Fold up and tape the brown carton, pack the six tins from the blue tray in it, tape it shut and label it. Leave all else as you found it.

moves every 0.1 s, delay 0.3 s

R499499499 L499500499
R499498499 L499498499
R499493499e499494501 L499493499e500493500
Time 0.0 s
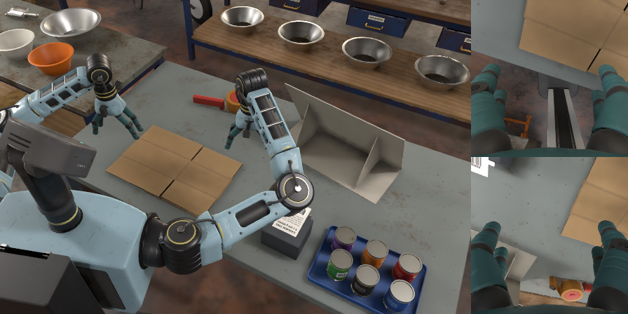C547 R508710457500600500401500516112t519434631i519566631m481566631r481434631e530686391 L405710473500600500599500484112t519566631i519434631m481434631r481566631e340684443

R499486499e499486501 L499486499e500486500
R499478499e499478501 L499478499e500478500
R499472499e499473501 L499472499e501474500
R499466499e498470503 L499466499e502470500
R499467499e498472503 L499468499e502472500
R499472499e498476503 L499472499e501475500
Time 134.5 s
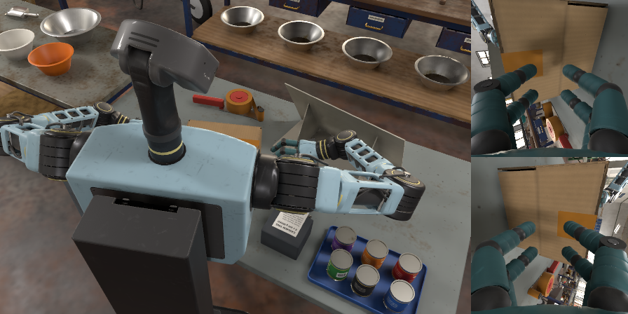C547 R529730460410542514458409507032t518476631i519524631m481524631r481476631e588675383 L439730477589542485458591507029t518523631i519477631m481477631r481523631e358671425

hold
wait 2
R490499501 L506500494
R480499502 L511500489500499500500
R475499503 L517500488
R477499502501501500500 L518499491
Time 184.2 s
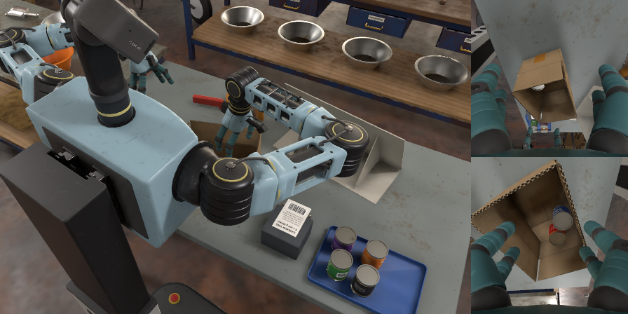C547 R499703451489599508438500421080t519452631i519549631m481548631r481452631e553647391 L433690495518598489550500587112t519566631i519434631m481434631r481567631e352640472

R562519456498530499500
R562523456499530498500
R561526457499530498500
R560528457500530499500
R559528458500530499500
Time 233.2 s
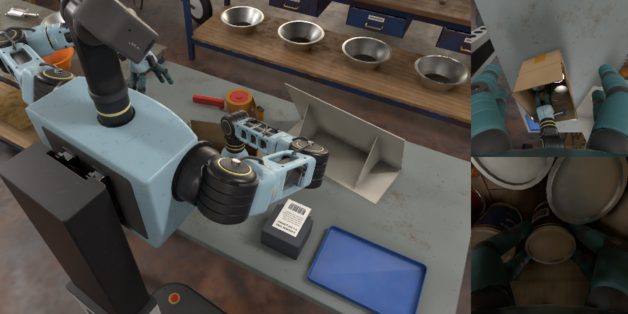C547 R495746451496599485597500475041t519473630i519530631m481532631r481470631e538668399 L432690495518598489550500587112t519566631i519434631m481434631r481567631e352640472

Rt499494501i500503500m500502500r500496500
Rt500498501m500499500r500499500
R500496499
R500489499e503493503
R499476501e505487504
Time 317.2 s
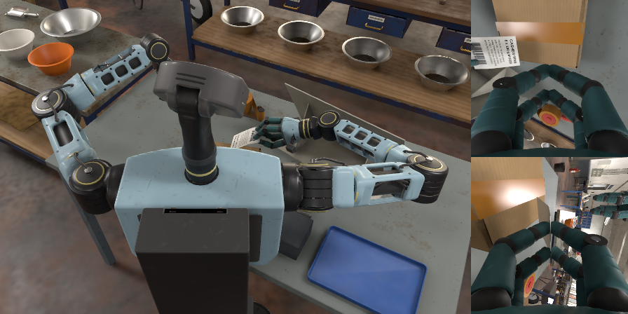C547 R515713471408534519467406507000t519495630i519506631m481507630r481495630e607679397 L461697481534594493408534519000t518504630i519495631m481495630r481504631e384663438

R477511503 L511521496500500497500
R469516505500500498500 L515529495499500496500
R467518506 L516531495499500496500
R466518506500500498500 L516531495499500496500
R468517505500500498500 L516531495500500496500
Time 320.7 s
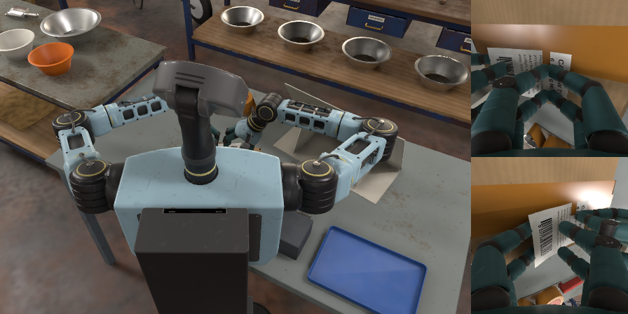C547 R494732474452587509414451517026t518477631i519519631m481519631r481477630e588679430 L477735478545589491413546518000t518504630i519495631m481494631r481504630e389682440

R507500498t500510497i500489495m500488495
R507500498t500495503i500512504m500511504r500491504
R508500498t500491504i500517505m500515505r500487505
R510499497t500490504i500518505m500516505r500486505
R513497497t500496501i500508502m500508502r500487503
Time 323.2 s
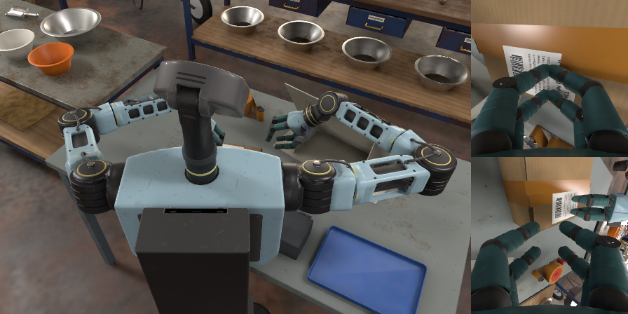C547 R528713467431571514430430514022t518481631i519519631m481519631r481480631e608670397 L482735477543590491412544518000t518504630i519495631m481494631r481504630e392681441

R509493497 L523500494501500503500
R502498499500499501500 L523500494501500503500
L523500494501500503500
R499500499 L524500494501500503500
L521500494501500503500
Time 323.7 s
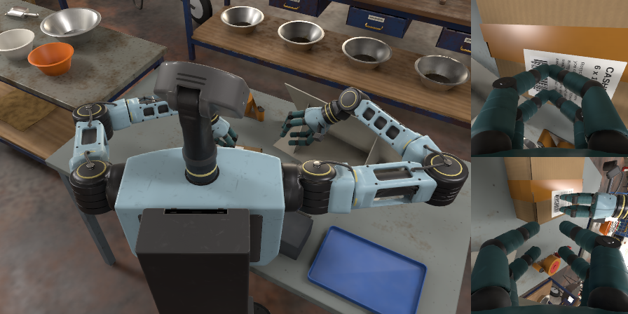C547 R537708466428567515434426514022t518481631i519519631m481519631r481480631e609668388 L492735475538592492410539519000t518504630i519495631m481494631r481504630e401680446

L503500498
L483500502
L467500506
L462500507e472497493
L461500507
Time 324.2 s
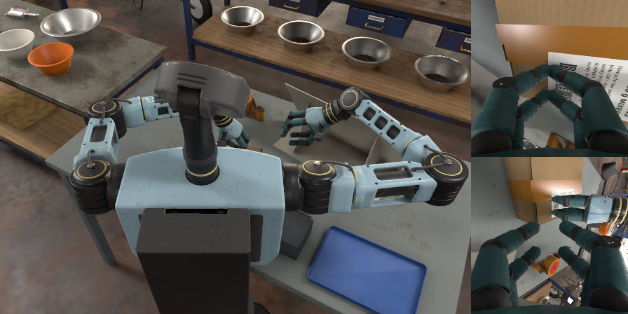C547 R538708466427567514435426513022t518481631i519519631m481519631r481480631e609668388 L499735473534594493408534519000t518504630i519495631m481494631r481504630e410679448

L463500507
L463500507
L464499507
L473494505
L483489502
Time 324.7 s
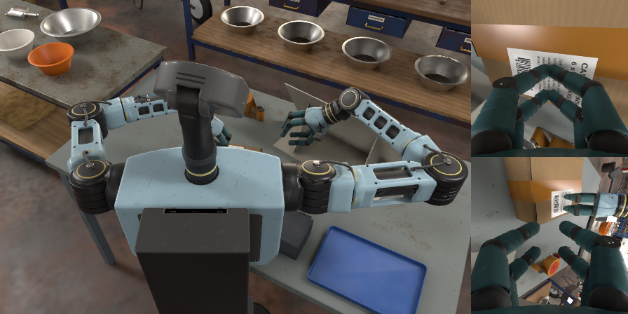C547 R537708466427567514434426513022t518481631i519519631m481519631r481480631e609667388 L483735477534594494408535519000t518504630i519495631m481494631r481504630e398678445

L493489500
hold
hold
hold
hold
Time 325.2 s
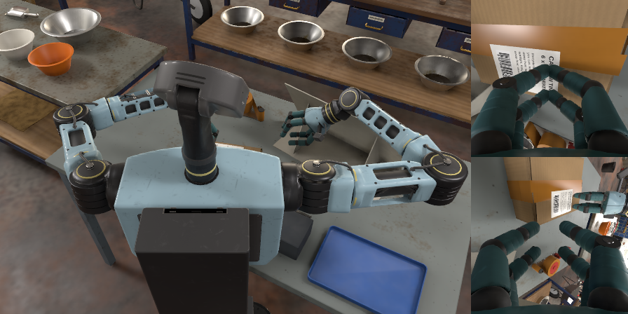C547 R537708466427567514434426513022t518481631i519519631m481519631r481480631e609667388 L474732478534594494408535519000t518504630i519495631m481495631r481504630e390677441

Rt500491500i500509500m500509500r500491500 L495482500t500483489i500529480m500529480r500472480
L491464501t500498496i500510492m500510492r500491492
L486451502t500516501i500486500m500486500r500515500e492477498
L483449502t500518501i500477501m500478501r500523501
L480449503t500520502m500479502
L478450503
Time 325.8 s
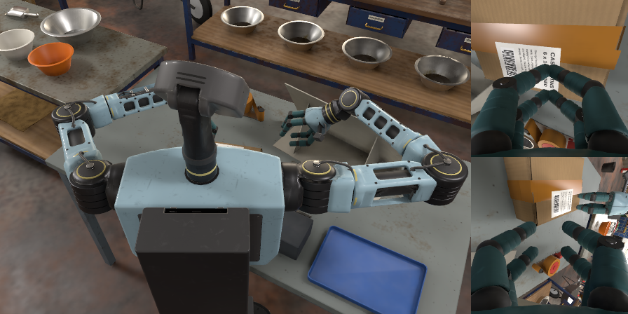C547 R537708466427567514434426513034t518475631i519525631m481525631r481475631e609667388 L473727479534594494408535519000t518505630i519495630m481494630r481505630e389675441

L478450504
L479453503r500503500
L485467502
L492483500
hold
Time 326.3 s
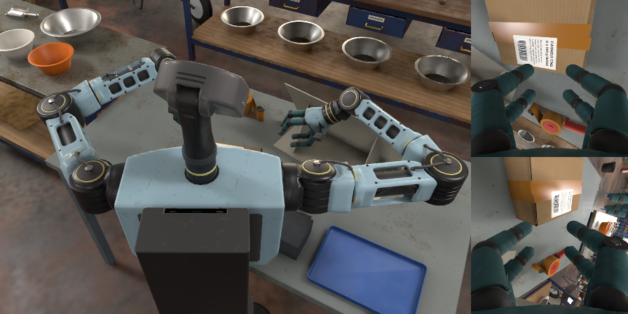C547 R537708466427567514434426513040t518472631i519528631m481528631r481472631e609667388 L465706480534594494408535519038t518527631i519473631m481473631r481527631e385666439

hold
hold
hold
hold
hold
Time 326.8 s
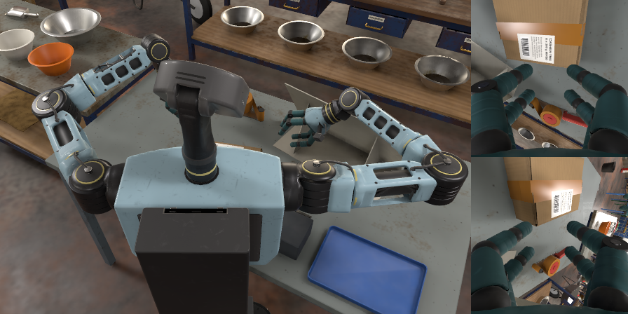C547 R537708466427567514434426513040t518472631i519528631m481528631r481472631e609667388 L462697481534594493408535519039t518528631i519472631m481473631r481528631e384663438

hold
hold
hold
hold
hold
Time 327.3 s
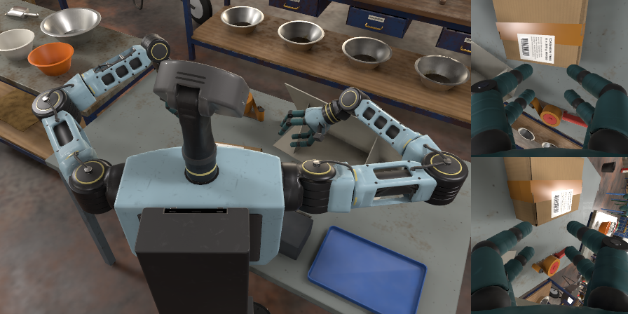C547 R537708466427567514434426513040t518472631i519528631m481528631r481472631e609667388 L462697481534594493408535519039t518528631i519472631m481473631r481528631e384663438

hold
hold
hold
hold
hold
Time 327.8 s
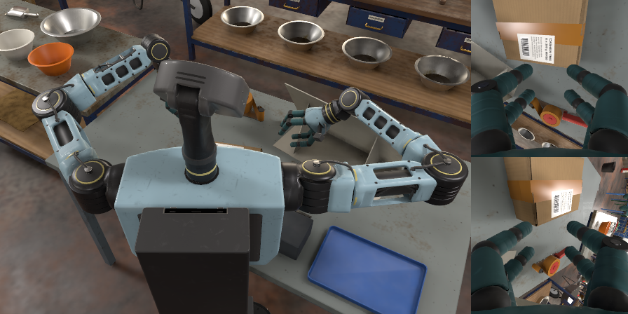C547 R537708466427567514434426513040t518472631i519528631m481528631r481472631e609667388 L462697481534594493408535519039t518528631i519472631m481473631r481528631e384663438

done
